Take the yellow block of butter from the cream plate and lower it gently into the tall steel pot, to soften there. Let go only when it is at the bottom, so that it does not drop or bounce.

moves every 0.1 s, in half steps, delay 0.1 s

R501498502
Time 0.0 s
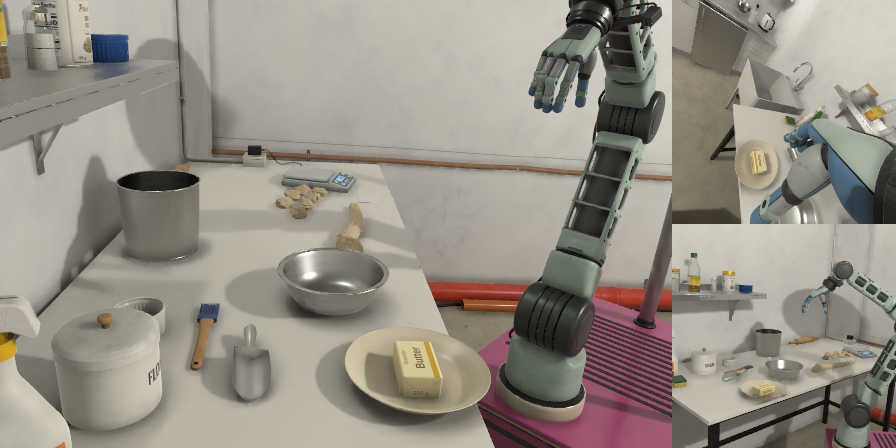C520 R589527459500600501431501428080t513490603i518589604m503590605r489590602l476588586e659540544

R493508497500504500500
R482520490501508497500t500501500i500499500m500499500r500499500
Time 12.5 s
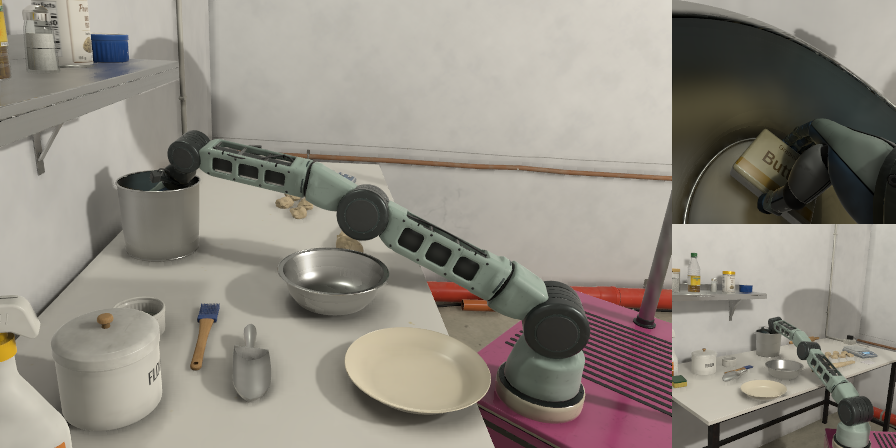C520 R396622560496598483424508565058t512503605i518573605m503573606r490572602l476571592e520598534

R504496500
hold
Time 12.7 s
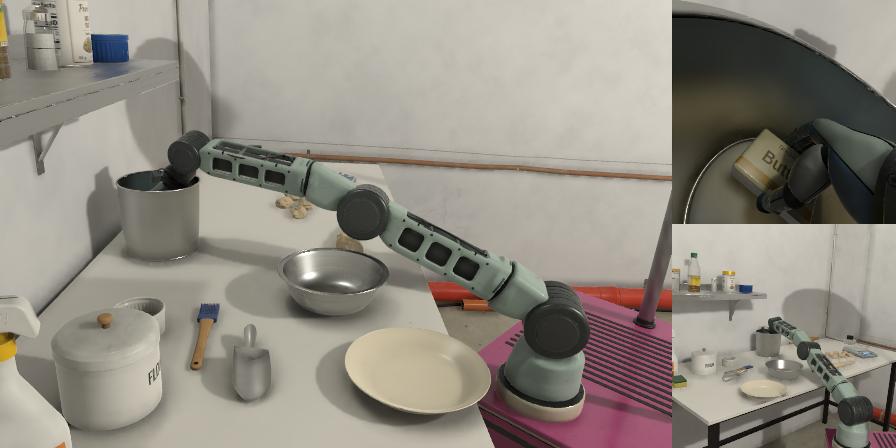C520 R396622560496598483424508565058t513503605i518573605m502573606r490572602l476571592e520598534

hold
hold
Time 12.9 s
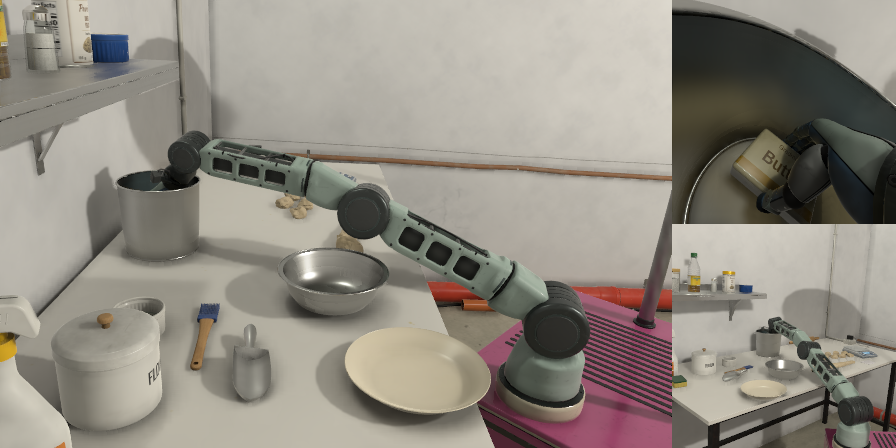C520 R396622560496598483424508565058t513503605i517573605m502573606r490572602l476571592e520597534

hold
R504494500
R506492499
hold
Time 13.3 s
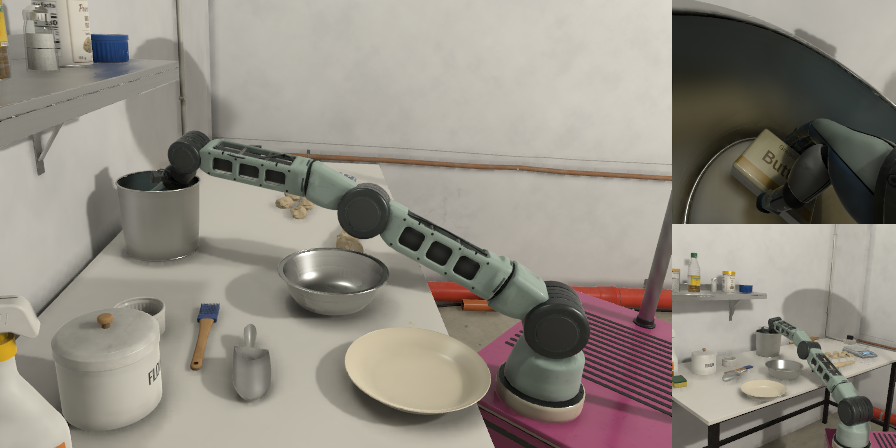C520 R396622560496598483424508565058t513503605i517573605m502573606r490572602l476571592e520597534

Rt500527497m501492499l500499500
hold
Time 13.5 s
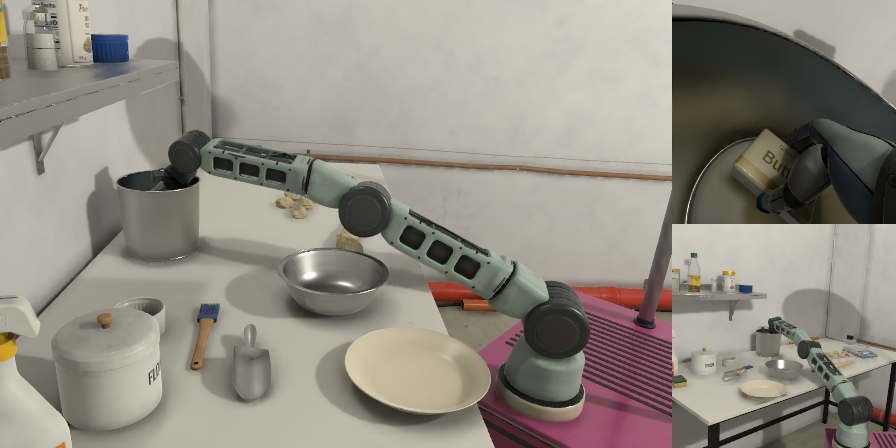C520 R397621560496598483424508565058t513503605i517573605m502573606r490572602l476570592e521596534

hold
R503498498
R503500498
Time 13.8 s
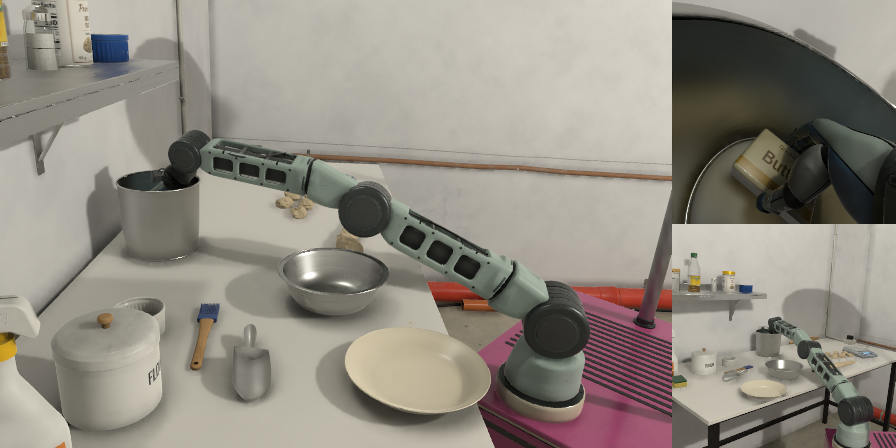C520 R397621560496598483424508565058t513503605i517573605m503573606r490572602l476570592e521596534

R502502499499500498500
R503504501
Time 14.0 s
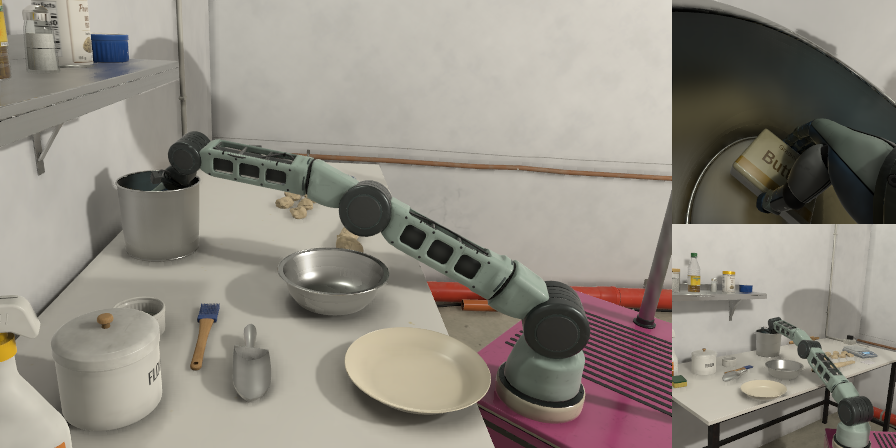C520 R397622559496598483424508565058t513503605i517573605m503573606r490572602l476570592e521596534

R503508498496500498500
R503502498
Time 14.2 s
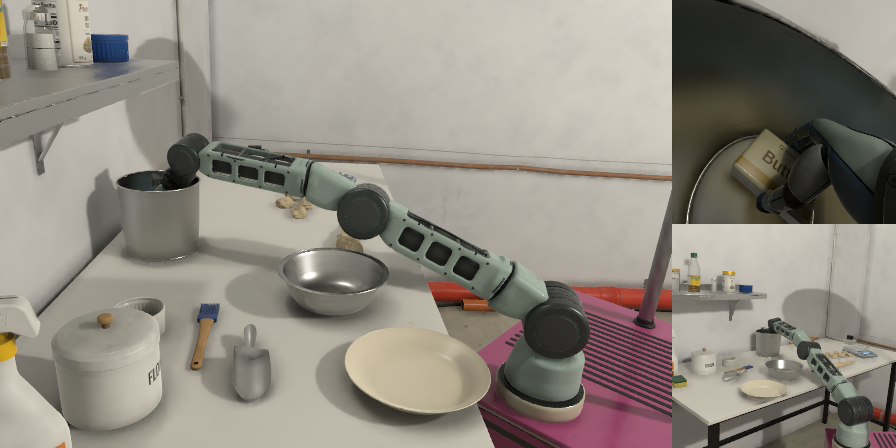C520 R397623559497598482424509565058t513503605i517573605m503573606r490572602l476570592e520597534

R503506498499500498500t499527497r500495500l501499500
R503502498499500498500
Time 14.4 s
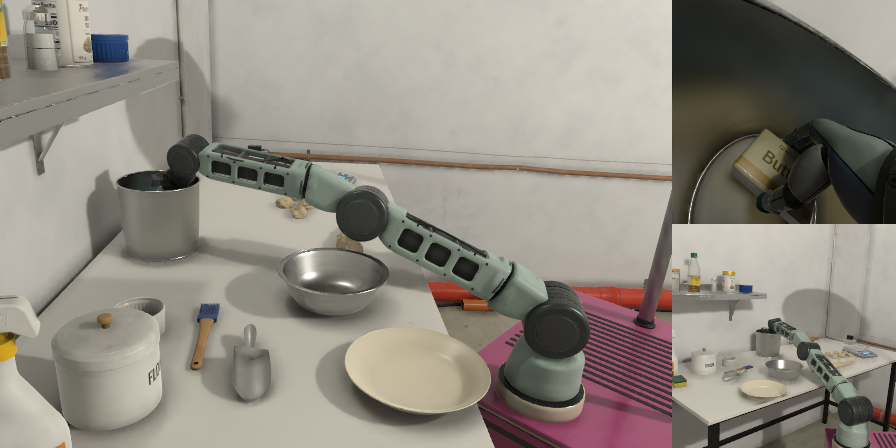C520 R396625559497598481424511565058t513503605i517573605m503573606r490572602l476570592e520599534

R503502498
R504506500
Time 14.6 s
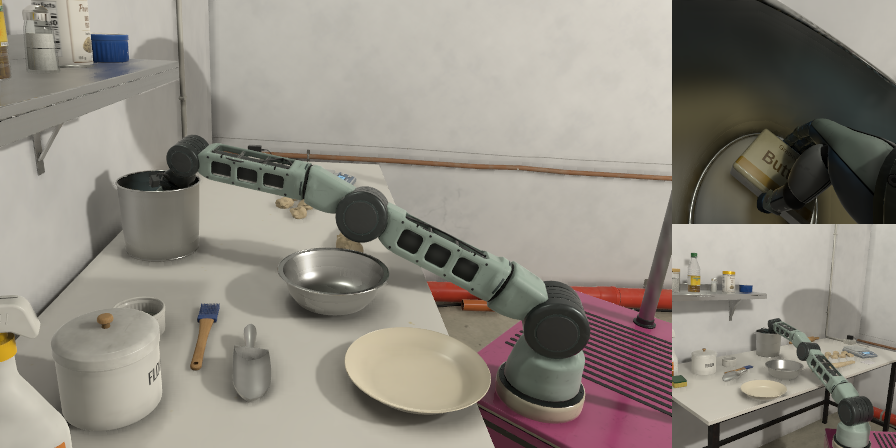C520 R396625559498598480425511565058t513503605i517573605m503573606r490572602l477570592e519599534

R506502501
R503502501
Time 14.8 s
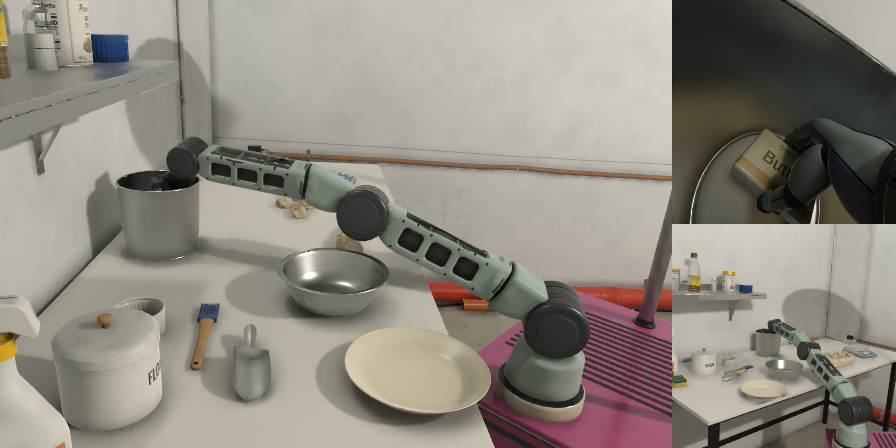C520 R397626559498598480424511565058t513503605i517573605m503573606r490572602l477570592e520598534

R503496501
hold
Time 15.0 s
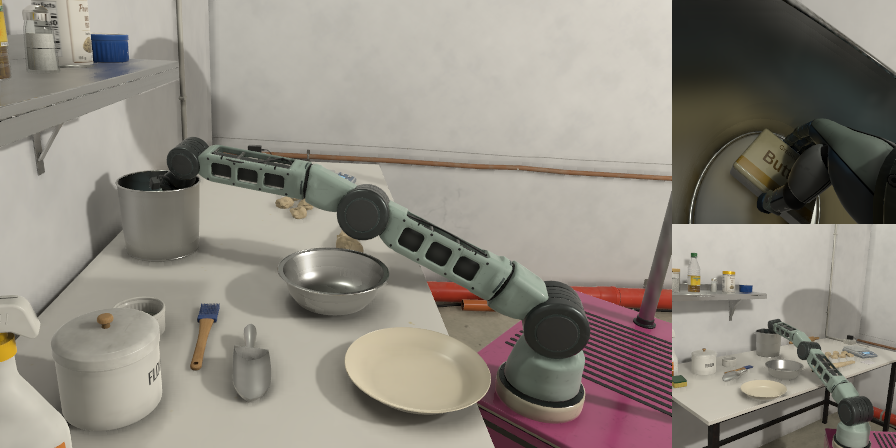C520 R397626559498598480425512565057t513503605i517573605m503573606r490572602l477570592e520598534

R502494499
Rt499527497l499498500
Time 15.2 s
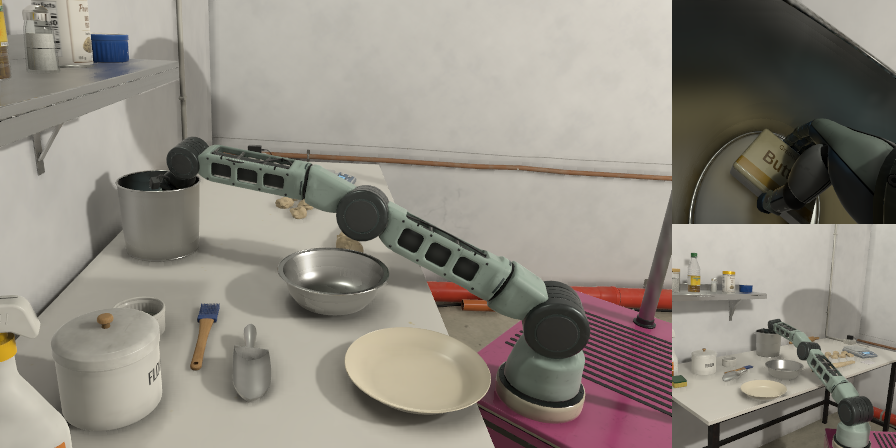C520 R397626559498598480425512565058t513503605i517573605m503573606r490572602l477570592e520599534

hold
hold
R503496501499500498500
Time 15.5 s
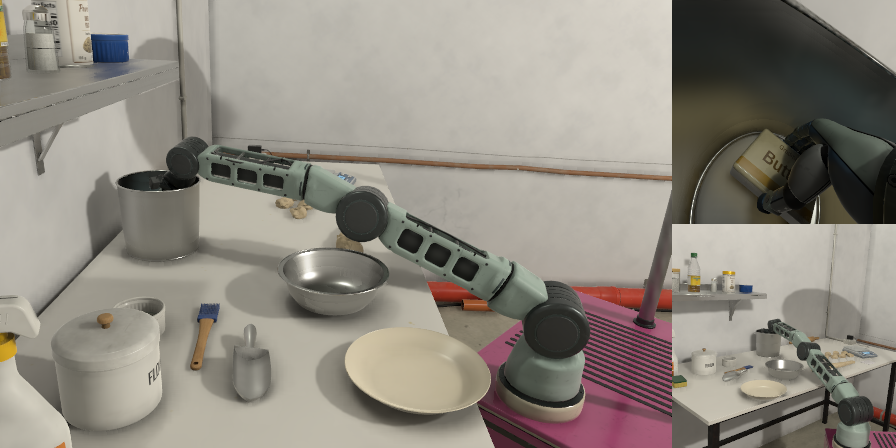C520 R397626559498598480425512565058t512503605i517573605m503573606r490572602l476570592e520599534

R503498501t499521499i500488499m500494499r500496500l500499500
Rt500507500i500496500m500498500r500499500l500499500
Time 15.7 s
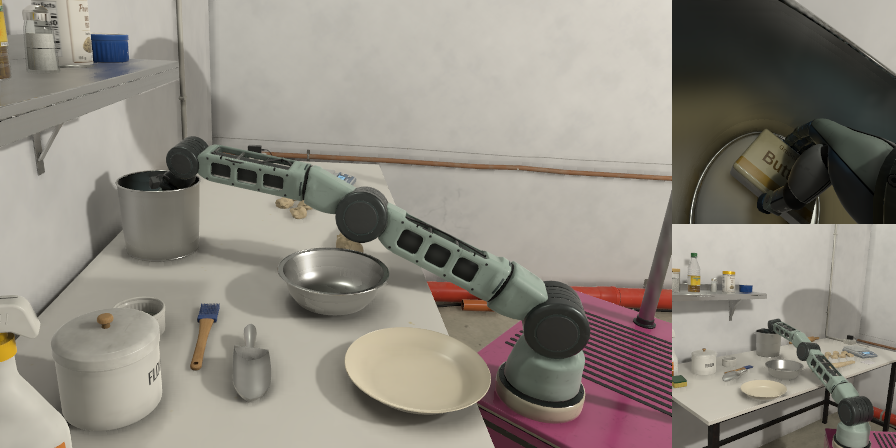C520 R397626559499598480425512565058t512503605i517573605m503573606r490572602l476570592e519601534

Rt500499500i500501500m500501500r500501500l500501500
Rt500498500i500502500m500502500r500502500
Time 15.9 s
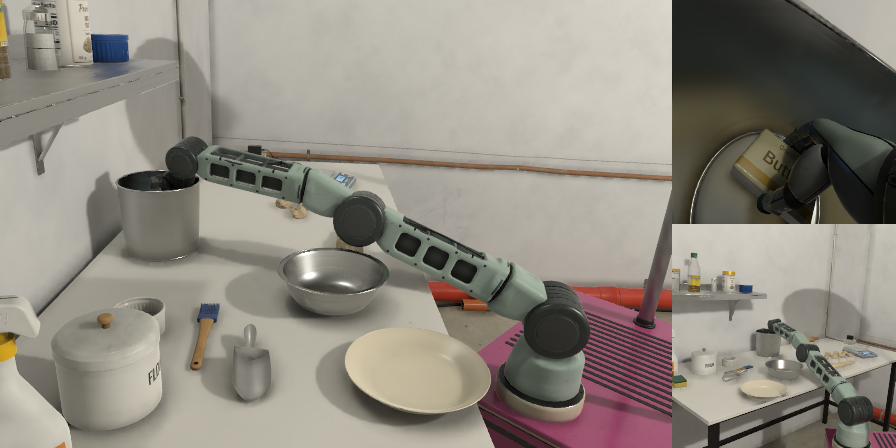C520 R397626559499598480425513564058t512502605i517574605m503573606r489572602l476570591e518602534

Rt500497500i500503500m500504500r500504500l500503500
Rt500497500i500504500m500505500r500505500
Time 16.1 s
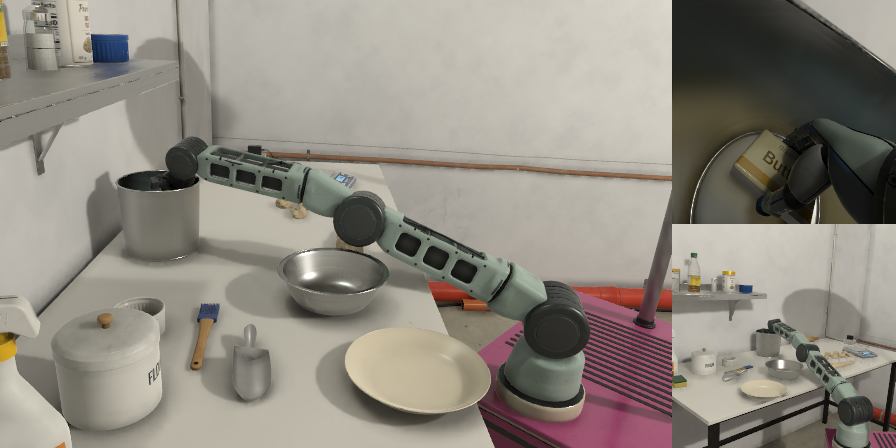C520 R397626559499598480425513564062t512500604i517575605m503575606r489573602l476571591e518602534

Rt500494500i500508500m500508500r500510500l500513496
Rt500497500r500508500
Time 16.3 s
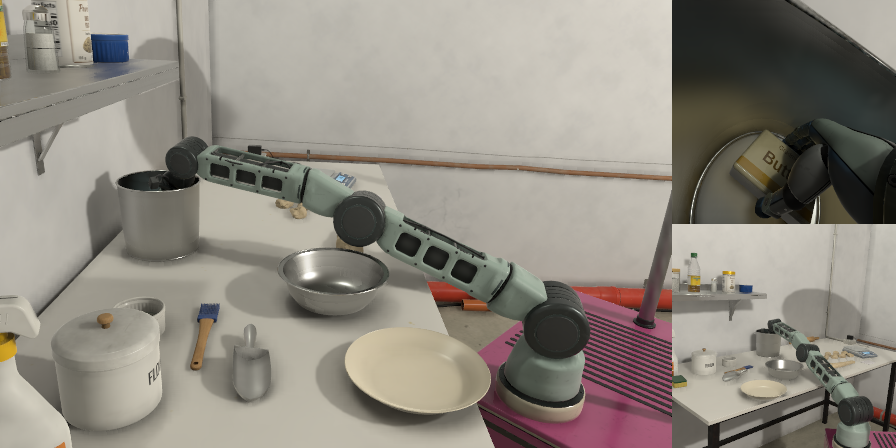C520 R397626559499598480425513564066t512499604i518577605m503577606r489576602l476573591e518602534

Rl500508497
Rm501501500
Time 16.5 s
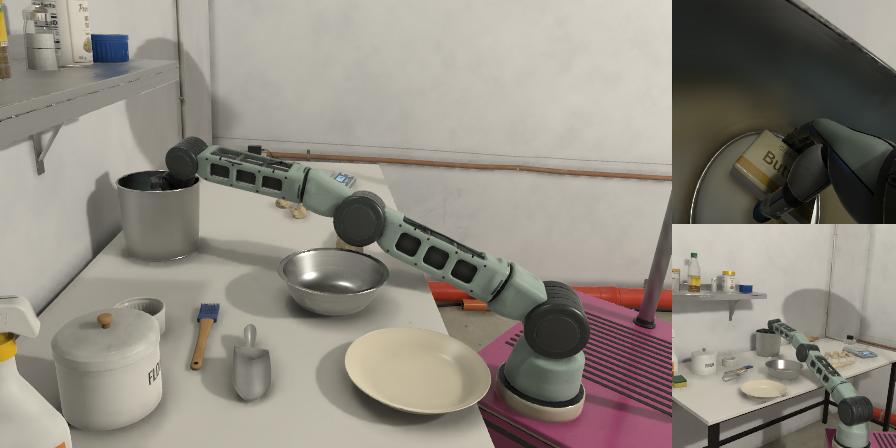C520 R397626559499598480425513564075t512495604i518583605m503582606r489583602l476582589e518602534

R504494500
R504480500502500503500
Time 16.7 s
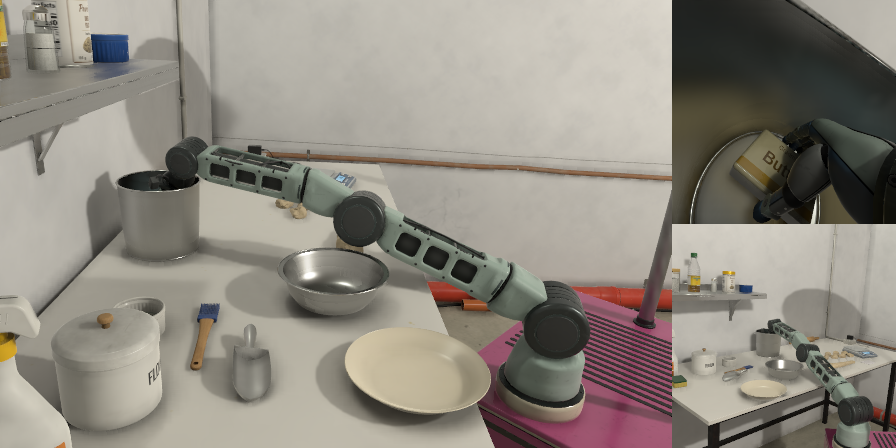C520 R397626559499598480425513564075t512496604i518584605m503583606r489584602l476584588e518602534

R506462499505500508500t500499500
R508444497509502511500
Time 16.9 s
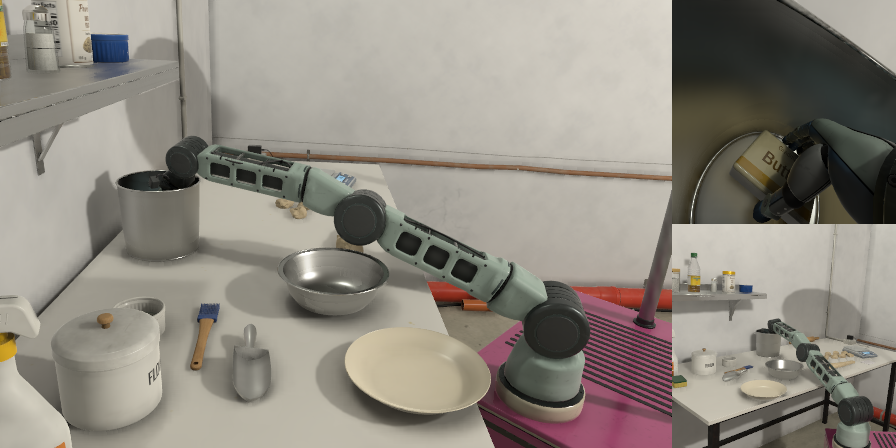C520 R397625559498598480425512565075t512496604i518584605m504583606r489584602l476584588e519600534

R510428496510504513500t500498500i500502500m500502500r500502500l500502499
R512416493514504515500
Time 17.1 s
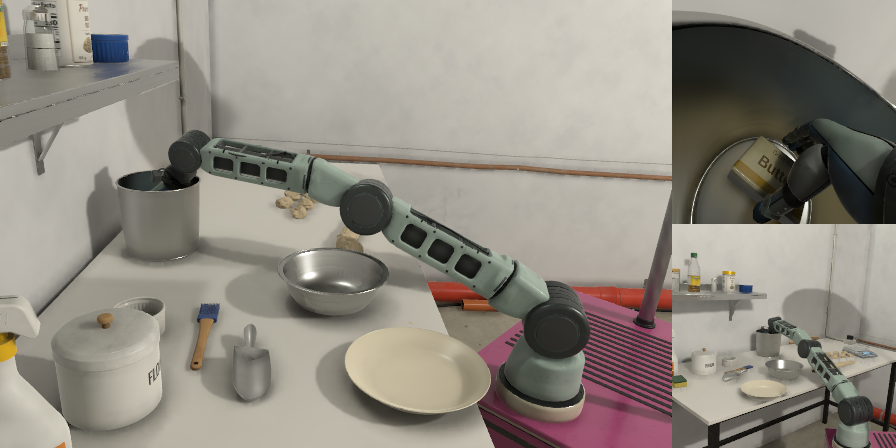C520 R397619559494598483425507565076t512495604i518584605m504583606r489584602l476584588e522593533

R515404491517504520500t500498500i500502500m500503500r500503500l500502499
R515406491522504524500i500501500
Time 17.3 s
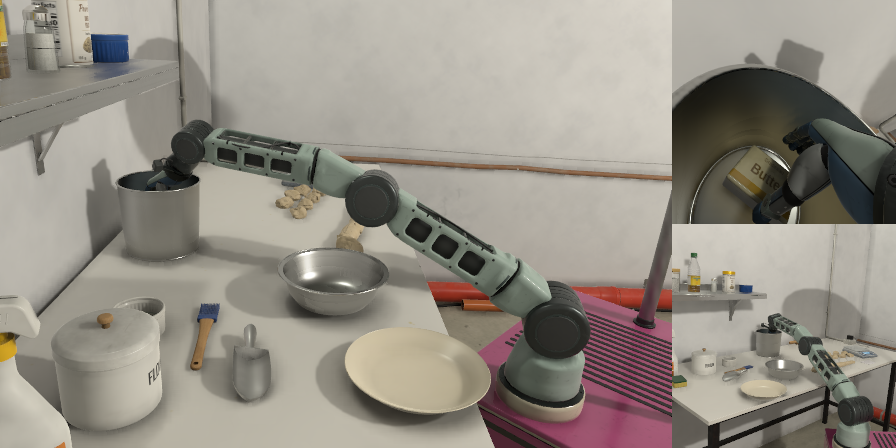C520 R398611558489599488425500567079t512494604i518586605m504585606r489585602l476585587e525587531

R512416497523506526500t501498500i500501500m500503500r500502500l500501499
R511426495524506527500i500501500
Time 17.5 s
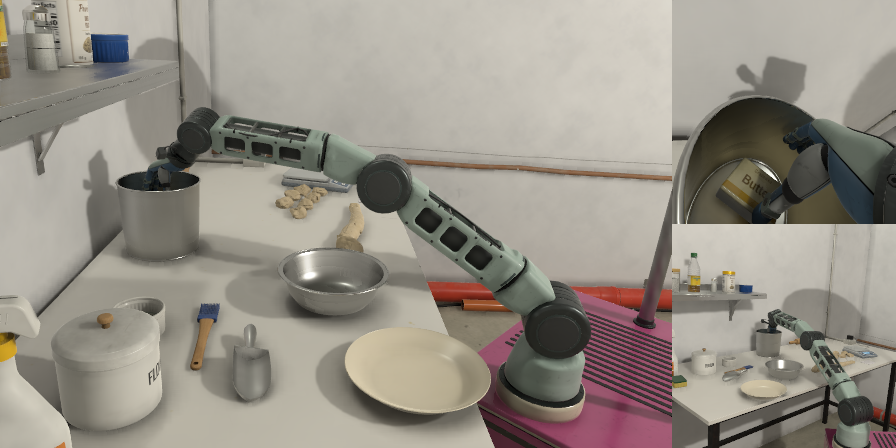C520 R399601558480598496427488567080t512492604i518587605m504586606r489587602l476586587e531578527

R510438496523506526500t500498499i500502499r500502500l500502499
R511440495523506526500
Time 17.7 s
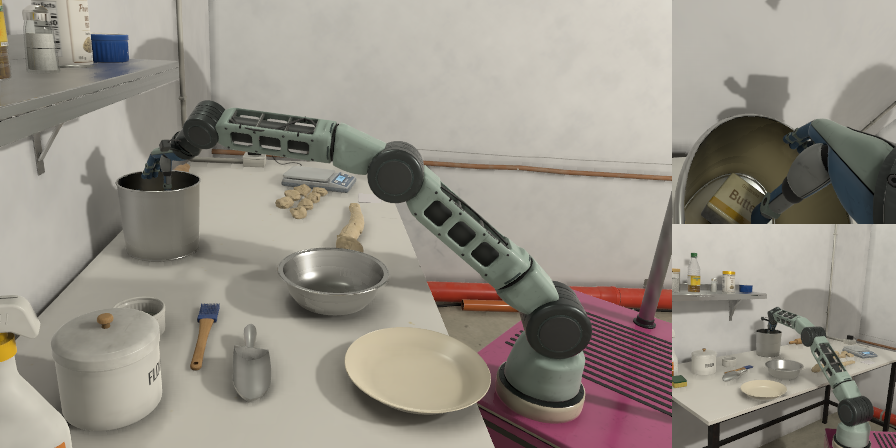C520 R399593558471595505430475567080t513491604i518587605m504588606r489588602l476586586e535571523

R516440495523506526500t500498499m500502499r500502500
R531434490522504524500
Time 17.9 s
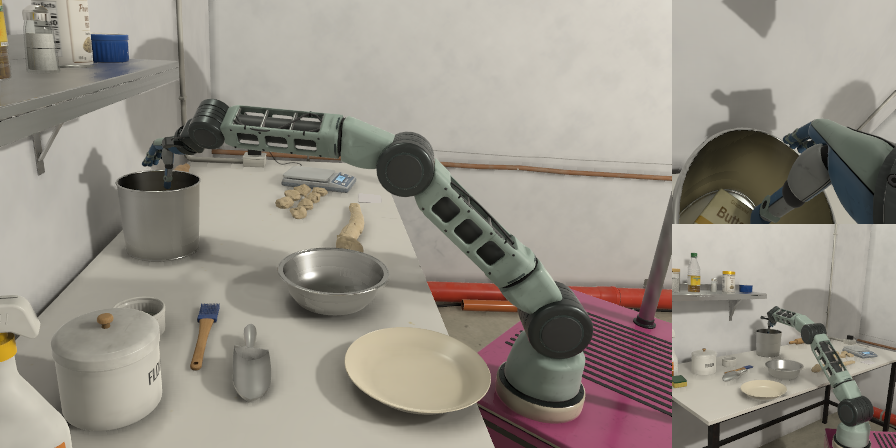C520 R400587558462591514435463566080t513491603i518586605m504588606r489589602l476588586e539566518

R552434484518504522500t500499500m500501500
R577446483511504514500e578434451
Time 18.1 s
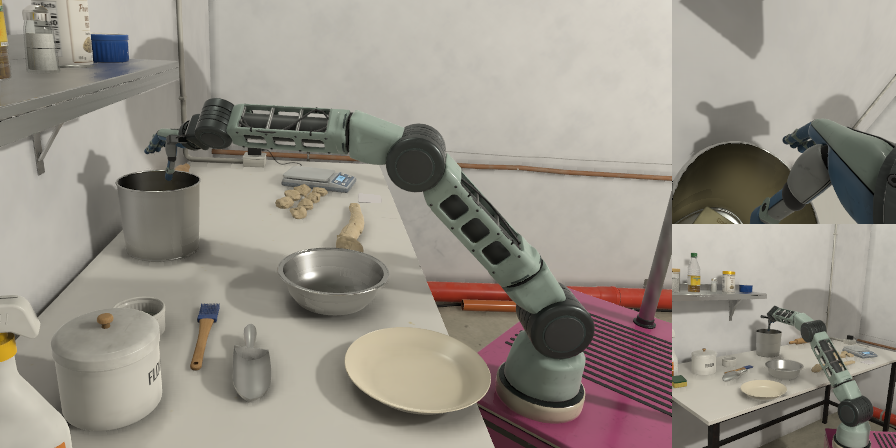C520 R402581557454586522440452564080t513490603i518585605m504589605r489590602l476588586e544561512

R592462481
R590470482
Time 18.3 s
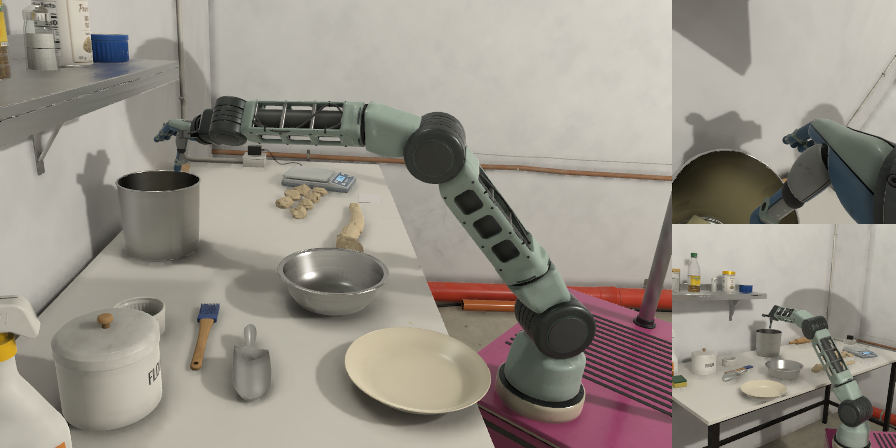C520 R410575555449582526444445562080t513489603i518585605m504590605r489590602l476588586e552553507

R578476482
R561480488
